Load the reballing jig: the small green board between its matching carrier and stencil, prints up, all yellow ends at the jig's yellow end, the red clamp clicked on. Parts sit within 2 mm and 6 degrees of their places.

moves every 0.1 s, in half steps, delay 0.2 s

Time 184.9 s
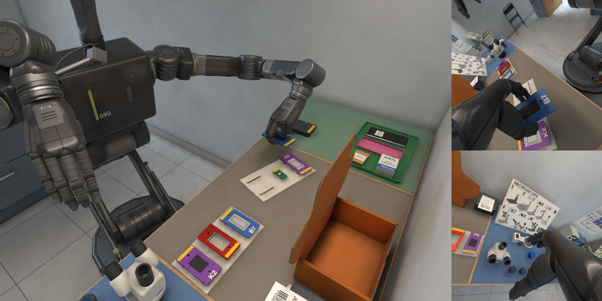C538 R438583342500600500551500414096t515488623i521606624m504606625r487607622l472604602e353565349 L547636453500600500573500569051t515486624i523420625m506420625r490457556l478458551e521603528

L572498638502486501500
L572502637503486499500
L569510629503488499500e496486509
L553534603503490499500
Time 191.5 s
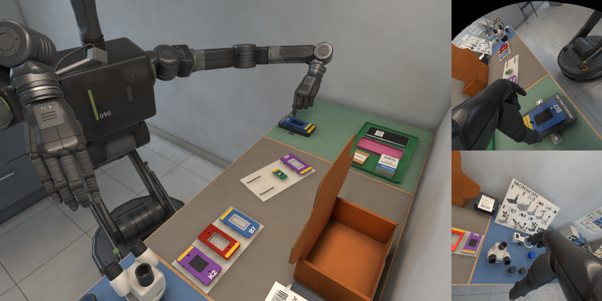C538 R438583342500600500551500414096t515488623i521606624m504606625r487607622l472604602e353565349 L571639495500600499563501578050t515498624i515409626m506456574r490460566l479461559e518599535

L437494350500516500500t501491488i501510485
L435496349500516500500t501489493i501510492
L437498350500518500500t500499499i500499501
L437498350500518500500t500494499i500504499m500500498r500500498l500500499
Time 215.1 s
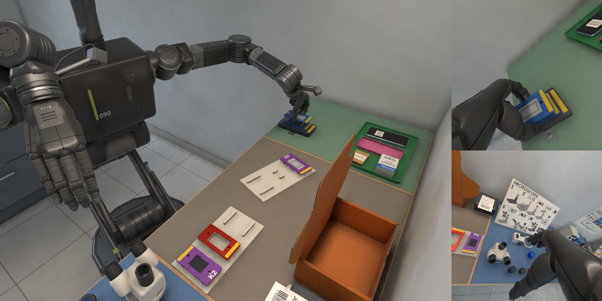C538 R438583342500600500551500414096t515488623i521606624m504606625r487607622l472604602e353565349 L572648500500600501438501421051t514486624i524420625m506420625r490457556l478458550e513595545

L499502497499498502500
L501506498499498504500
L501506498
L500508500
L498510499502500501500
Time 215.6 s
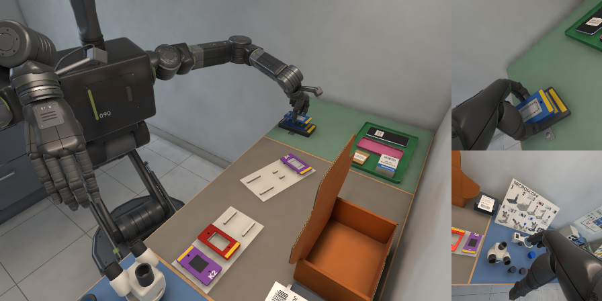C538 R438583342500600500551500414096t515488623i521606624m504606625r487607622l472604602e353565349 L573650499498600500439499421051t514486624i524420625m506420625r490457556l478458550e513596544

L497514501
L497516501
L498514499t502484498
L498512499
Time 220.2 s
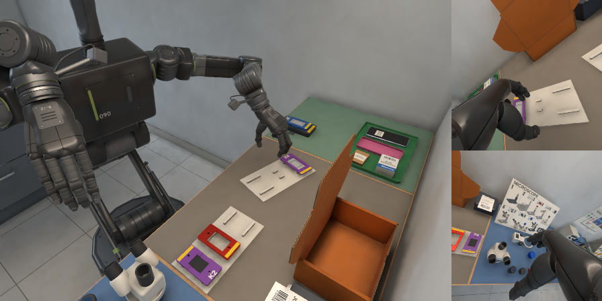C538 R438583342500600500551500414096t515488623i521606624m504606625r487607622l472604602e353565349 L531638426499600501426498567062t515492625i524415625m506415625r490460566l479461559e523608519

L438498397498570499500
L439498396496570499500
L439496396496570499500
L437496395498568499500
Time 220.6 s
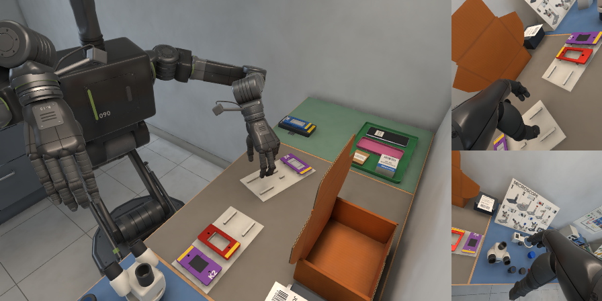C538 R438583342500600500551500414096t515488623i521606624m504606625r487607622l472604602e353565349 L519637405499600501466499594062t515492625i524415625m506415625r490460566l479461559e524612502

L437496395498570499500
L437498395498570499500
L439498396498570499500
L438500397498568499500
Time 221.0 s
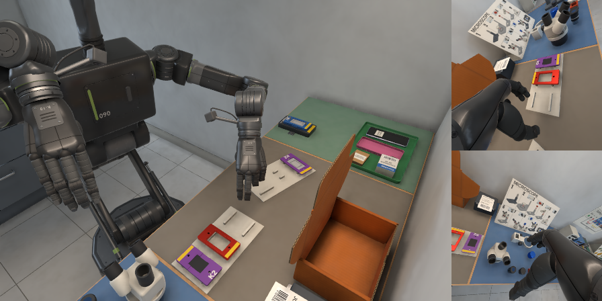C538 R438583342500600500551500414096t515488623i521606624m504606625r487607622l472604602e353565349 L507637384500600500514500599062t515492625i524415625m506415625r490460566l479461559e522614480

L440508400498568499500
L451526420498556499500
L464544442498540499500
L483548472498520499500
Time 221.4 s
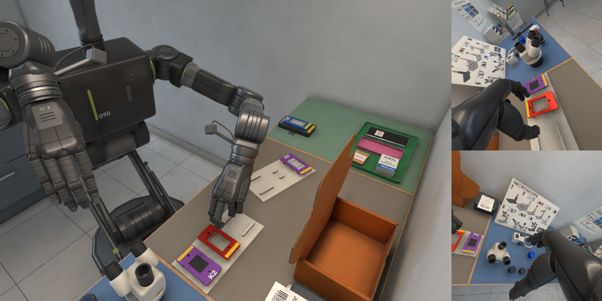C538 R437583342500600500551500414096t515488623i521606624m504606625r487607622l472604602e352565349 L496639364500600500555500583062t515492625i524415625m506415625r490460566l479461559e512612457

L495538492498508499500
L501522503
hold
hold
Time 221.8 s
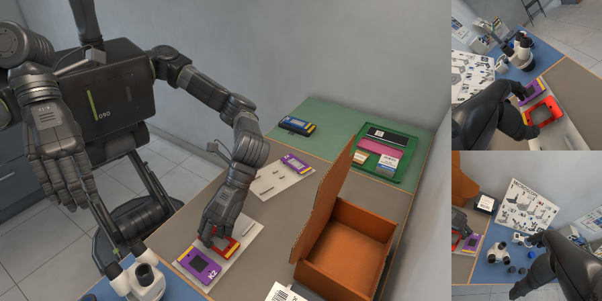C538 R437583342500600500551500414096t515488623i521606624m504606625r487607622l472604602e352565349 L494648360500600500563500577062t515492625i524415625m506415625r490460566l479461559e508615452

hold
hold
Le506494502
L502498505
hold
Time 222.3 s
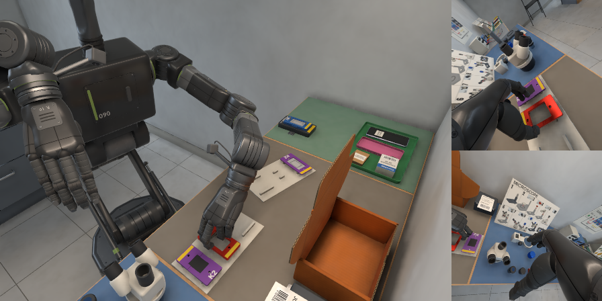C538 R437583342500600500551500414096t515488623i521606624m504606625r487607622l472604602e352565349 L494648360500600500563500578062t515492625i524415625m506415625r490460566l479461559e509615453

hold
hold
hold
L499508504
L499518504
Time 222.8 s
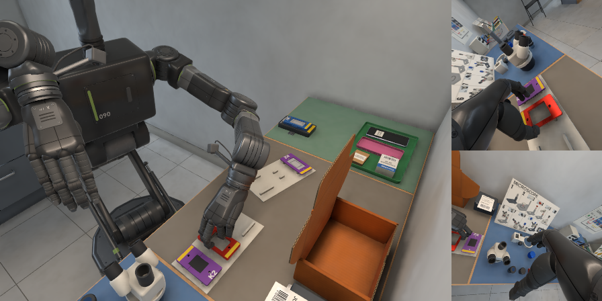C538 R437583342500600500551500414096t515488623i521606624m504606625r487607622l472604602e353565349 L494648360500600500563500578062t515492625i524415625m506415625r490460566l479461559e509614453

L498534506
L496540505
L496540505
L499526502
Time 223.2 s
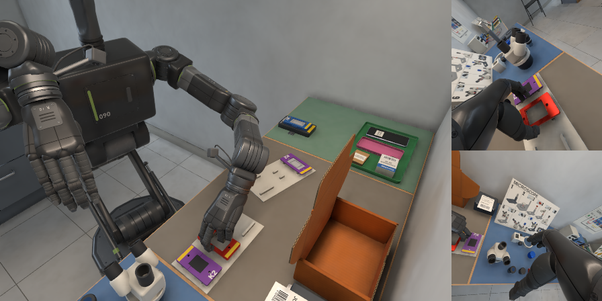C538 R437583342500600500551500414096t515488623i521606624m504606625r487607622l472604602e353565349 L493654361500600500563500578062t515492625i524415625m506415625r490460566l479461559e509618454

L499514502
hold
hold
hold
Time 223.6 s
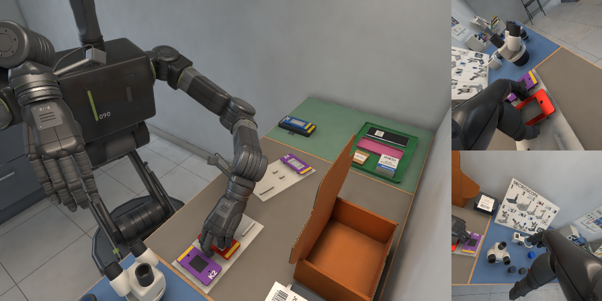C538 R437583342500600500551500414096t515488623i521606624m504606625r487607622l472604602e353565349 L493658361500600500563500578062t515492625i524415625m506415625r490460566l479461559e508620454

Lt500498500i500503500m500503500
Lt500492500i500509500m500508500
Lt500489500i500512500m500512500
Lt500494500i500511500m500511500
Lt501487498i499505499m500504498r500500499l500500499
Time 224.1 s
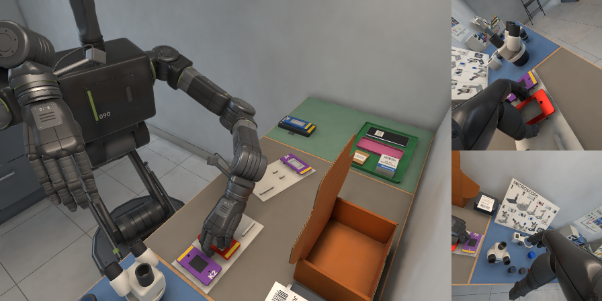C538 R437583342500600500551500414096t515488623i521606624m504606625r487607622l472604602e353565349 L493658361500600500563500578052t515488625i524421626m506421626r490460566l479461559e508620454

Lt503470494i498509498m500509496r500500497l500500497
Lt504458489i498515497m499514495l501500497
Lt503462490i498518497m499517495r500500497
Lt503461489i499522496m499521494r500500497l501499498
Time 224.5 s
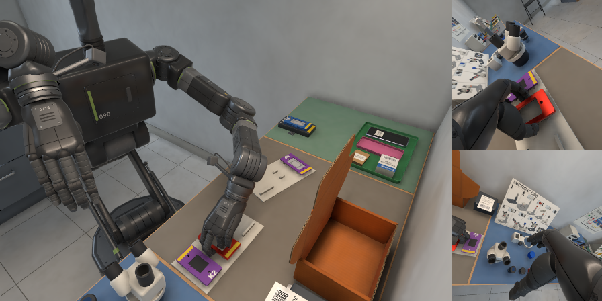C538 R437583342500600500551500414096t515488623i521606624m504606625r487607622l472604602e353565349 L493658361500600500563500578050t515486624i523421625m506421625r490460563l479461557e508620454

Ll500500498
Lm500520494r500500497l500500498
Lt503460488l500500498
L501490503r500499497l500499498
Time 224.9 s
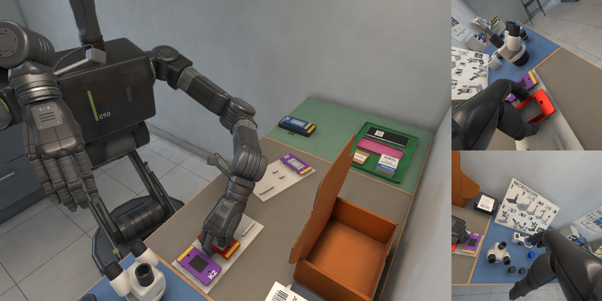C538 R437583342500600500551500414096t515488623i521606624m504606625r487607622l472604602e353565349 L493658361500600500563500578050t515487625i524422625m506422625r490460560l479460555e508620454

L501478503
L501452503
L500424504r500499499l500499498
L513408527
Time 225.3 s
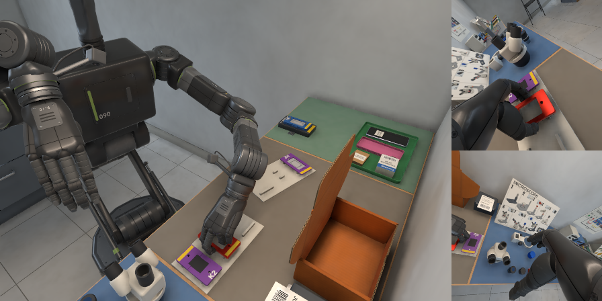C538 R437583342500600500551500414096t515488623i521606624m504606625r487607622l472604602e353565349 L493654361500600500563500578050t515486624i524422626m507422625r490459557l478459553e509618454

L536410567
L560432606r499499499e555480587
L573462628e556494613
L578486639e547502625
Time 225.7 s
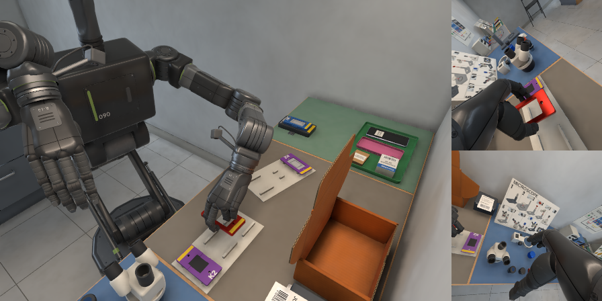C538 R437583342500600500551500414096t515488623i521606624m504606625r487607622l472604602e352565349 L499638372500600499563500578050t515486624i524422626m507422625r490458556l478458551e516612463

L579498641502498501500
L580498639
L579498641
L578500639
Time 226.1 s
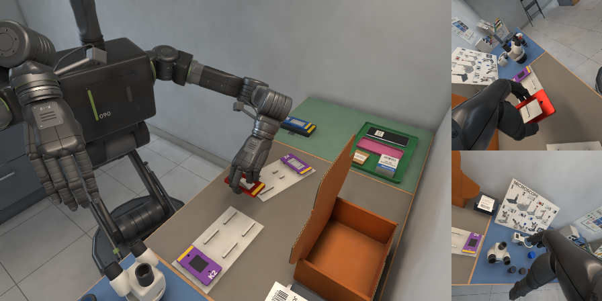C538 R438583342500600500551500414096t515488623i521606624m504606625r487607622l472604602e352565349 L515636399500600499562500578050t515486624i524422626m507422625r490458556l478458551e524613488

L578500639
L578500639
L580498639e486470610
L578498639502498501500e484462599
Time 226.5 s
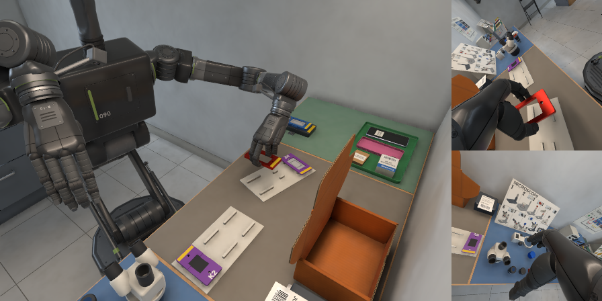C538 R438583342500600500551500414096t515488623i521606624m504606625r487607622l472604602e353565349 L531636426500600499562500578050t515486624i524422626m507422625r490458556l478458551e524611512

L578498639
L576498638
L577496636
L577498636
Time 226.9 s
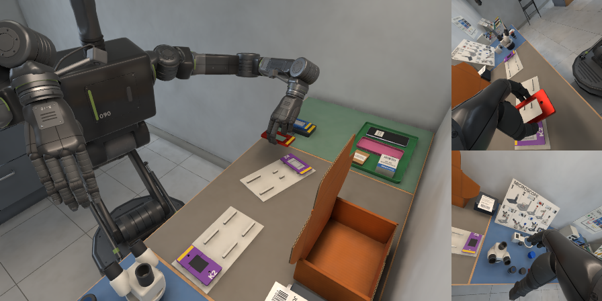C538 R438583342500600500551500414096t515488623i521606624m504606625r487607622l472604602e353565349 L547636454500600499561500579050t515486624i524422626m507422625r490458556l478458551e520603531

L577498636
L577500636501498498500
L576504633
L563520616t505460488i497521495r500499500
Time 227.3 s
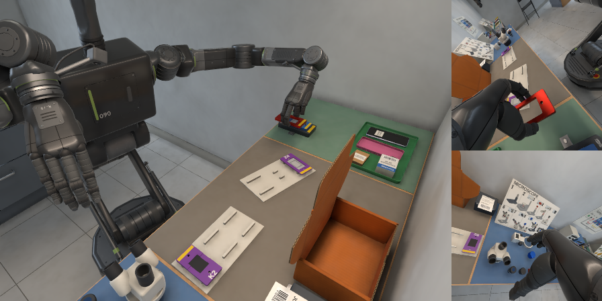C538 R438583342500600500551500414096t515488623i521606624m504606625r487607622l472604602e353565349 L562636481500600499561501579050t515486624i524422626m507422625r490458556l478458551e516599538

L545542585
L526554550
L509548521
L500530504
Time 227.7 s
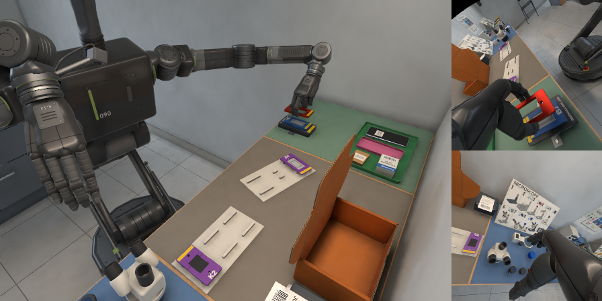C538 R438583342500600500551500414096t515488623i521606624m504606625r487607622l472604602e353565349 L572644500500600499561501579050t516486625i523422625m506422625r490457556l478458551e517601537

L496512499502500501500
hold
hold
L498496499
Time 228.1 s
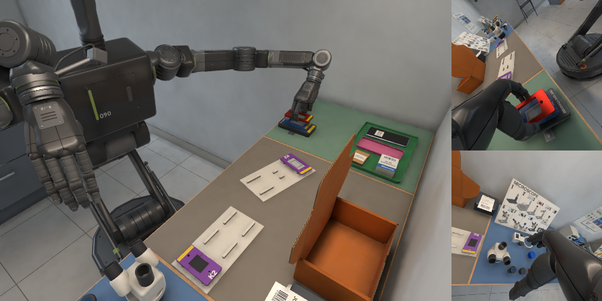C538 R438583342500600500551500414096t515488623i521606624m504606625r487607622l472604602e352565349 L573648500500600500561500579050t516486625i523422625m506422625r490457556l478458551e517602536

Lt502460488m499519495
L496498499
L496502499502502501500
L497506497502504501500
L497508497502504501500
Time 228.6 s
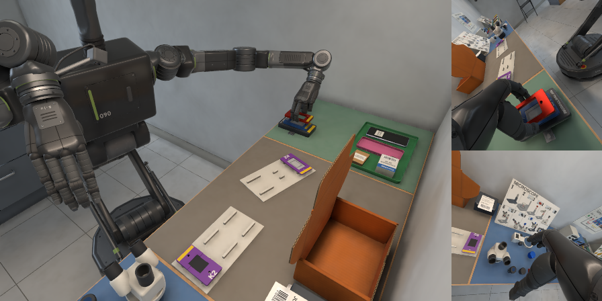C538 R438583342500600500551500414096t515488623i521606624m504606625r487607622l472604602e353565349 L573648500500600500561500579050t515486625i523422625m506422625r490457556l478458551e518602536

L496510499
L496512500
L496514500
L498512499
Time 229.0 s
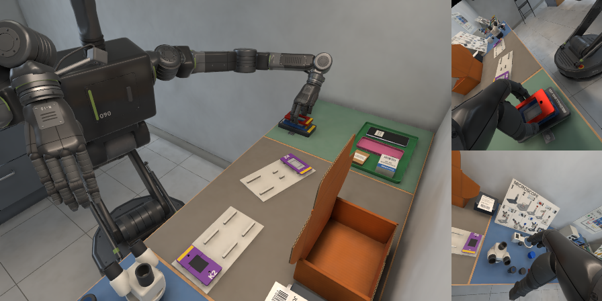C538 R438583342500600500551500414096t515488623i521606624m504606625r487607622l472604602e353565349 L573651500499600501562500578050t515486624i523422625m506422625r490457556l478458551e518603534

L498508499
hold
hold
hold
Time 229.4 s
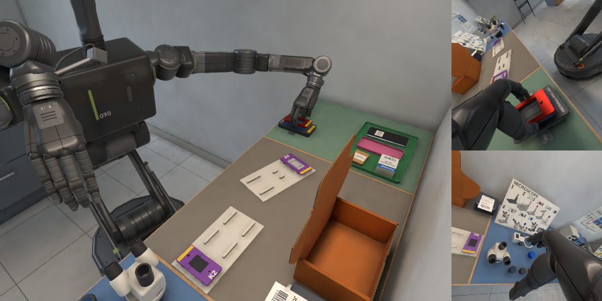C538 R438583342500600500551500414096t515488623i521606624m504606625r487607622l472604602e353565349 L573653500499600501562500578050t515486625i523422625m506422625r490457556l478458551e518604534

hold
L498500499
L498504499
L498508499
L498512499
L498516499
L498518499e500498500
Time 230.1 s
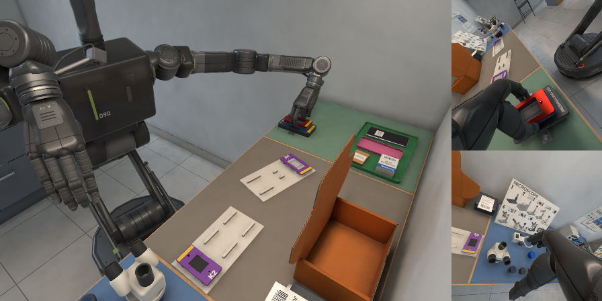C538 R437583342500600500551500414096t515488623i521606624m504606625r487607622l472604602e353565349 L572654500499600501562500578050t515487624i523422625m506422625r490457556l478458551e518604534

L500522500
L500524500
L500524500
hold
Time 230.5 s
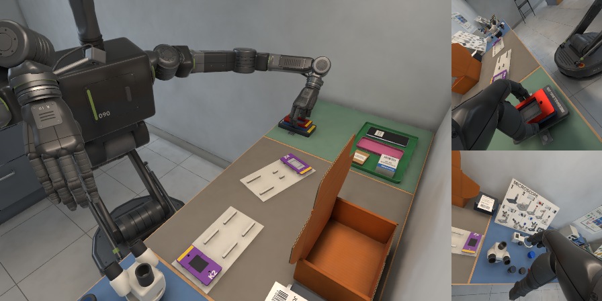C538 R437583342500600500551500414096t515488623i521606624m504606625r487607622l472604602e353565349 L572654500500600500562500578050t515487624i523423625m506423625r490457556l478458551e518603534

hold
L500518500
L500512500
L500506500
L500500500
L500494500
L500490500
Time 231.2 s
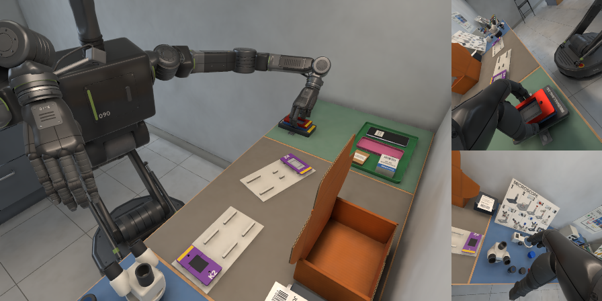C538 R437583342500600500551500414096t515488623i521606624m504606625r487607622l472604602e353565349 L572654500499600501562500578050t515487624i523423625m506423625r490457556l478458551e518603534

hold
Lm500520494
hold
hold
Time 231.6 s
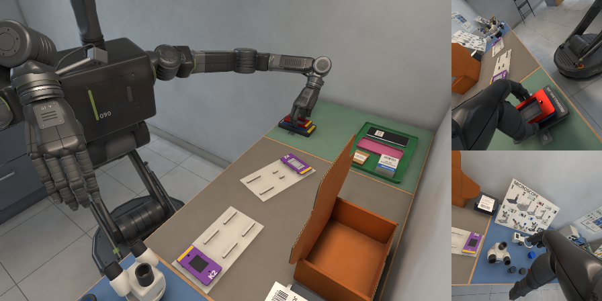C538 R438583342500600500551500414096t515488623i521606624m504606625r487607622l472604602e353565349 L572654500499600501562500578050t516487624i523422625m507422625r490457556l478458551e518603534

hold
L497496501
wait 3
Lt501475495i499513498m499512497
Lt500496500i500502500m500502500
Lt500501500i500499500m500499500
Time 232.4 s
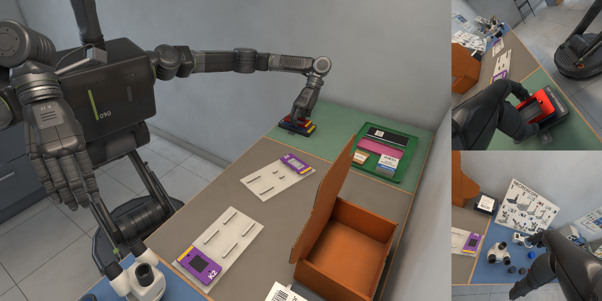C538 R438583342500600500551500414096t515488623i521606624m504606625r487607622l472604602e352565349 L572654500499600501562500578050t515487624i523422625m506422625r490457556l478458551e518603535

Lt500501500i500499500m500499500
Lt500501500i500499500m500499500
Lt500502500i500498500m500498500
Lt500506500i500493500m500493500r500501502l500501502
Lt500505500i500493500m500493500r500503504l500501503
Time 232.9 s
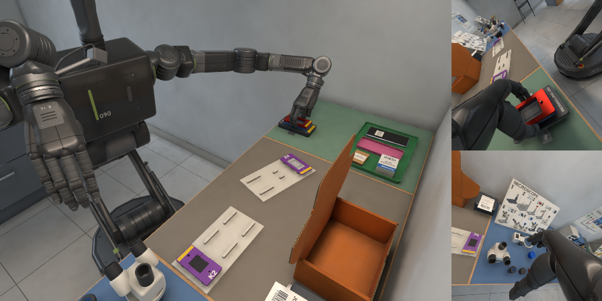C538 R438583342500600500551500414096t515488623i521606624m504606625r487607622l472604602e353565349 L573653500499600501562500578056t516490624i524419625m506419626r490457556l478458551e518603535

L496498499t500502500i500496500m500497500r500502506l501503504
Lt500499500i500501500r500501503l501501505
L498490499r500500502
L497474501i500501500r500500502l500500503
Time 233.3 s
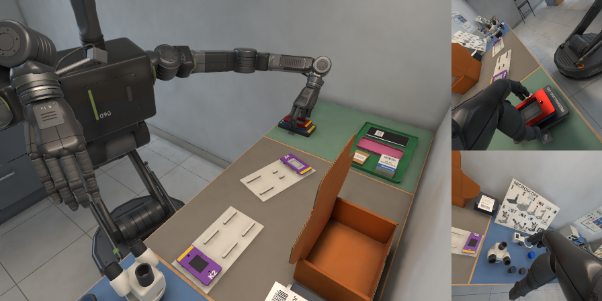C538 R438583342500600500551500414096t515488623i521606624m504606625r487607622l472604602e353565349 L572654499499600501562500578066t515494624i524413625m506413626r490460562l479461556e518603535

L497452501
L497426501r500500502l500500502
L498406499r500500502
L498400499r500500502
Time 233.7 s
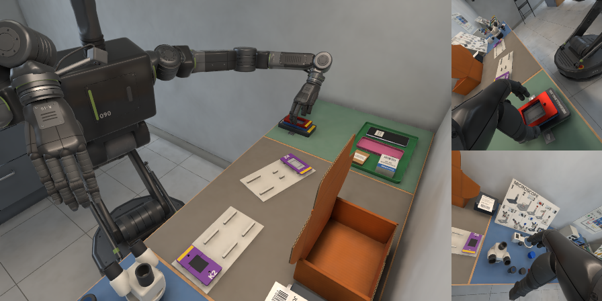C538 R438583342500600500551500414096t515488623i521606624m504606625r487607622l472604602e353565349 L573645500499600501562500578064t515493624i524414626m506414626r490460564l478461559e518601535

L496408499e509472488
L496430499e507466492
L497452501e503468497
hold
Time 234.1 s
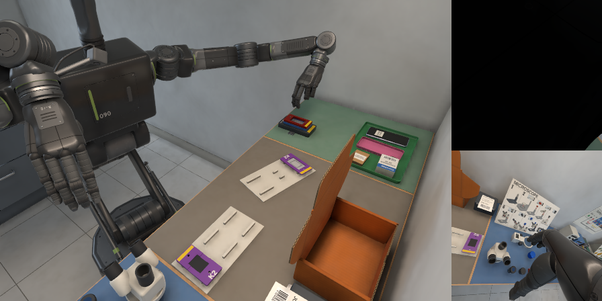C538 R438583342500600500551500414096t515488623i521606624m504606625r487607622l472604602e353565349 L573628499499600501562500578064t515493624i524414625m506414626r490460566l478461560e519595533

L497492501
hold
hold
hold
hold
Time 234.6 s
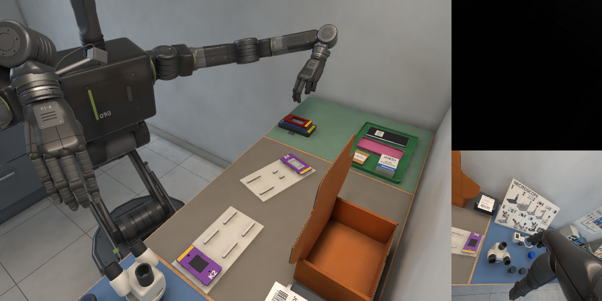C538 R438583342500600500551500414096t515488623i521606624m504606625r487607622l472604602e353565349 L573625500499600501562500578064t515493624i524414626m506414626r490460566l478461560e520593533

L494496498
L493496497
hold
hold
L497498501
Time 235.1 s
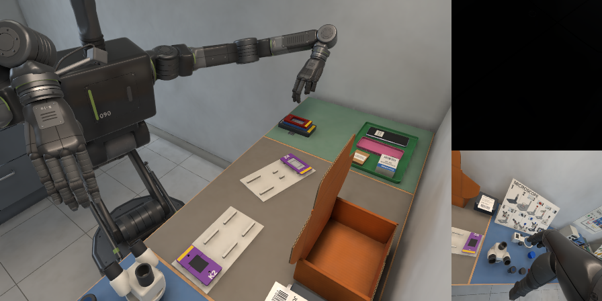C538 R438583342500600500551500414096t515488623i521606624m504606625r487607622l472604602e353565349 L572625499499600501562500578064t515493624i524414625m506414626r490460566l478461560e519593534

hold
hold
hold
hold
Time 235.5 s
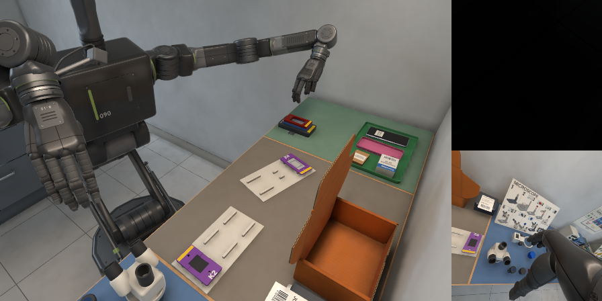C538 R438583342500600500551500414096t515488623i521606624m504606625r487607622l472604602e353565349 L572625499499600501562500578064t515493624i524414626m506414626r490460566l478461560e519593534

hold
hold
hold
hold
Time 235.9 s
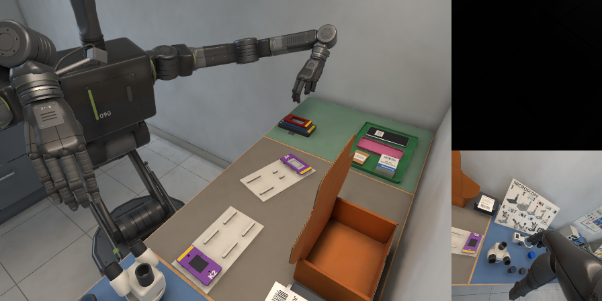C538 R438583342500600500551500414096t515488623i521606624m504606625r487607622l472604602e353565349 L572625499499600501562500578064t515493624i524414625m506414626r490460566l478461560e519593534

done
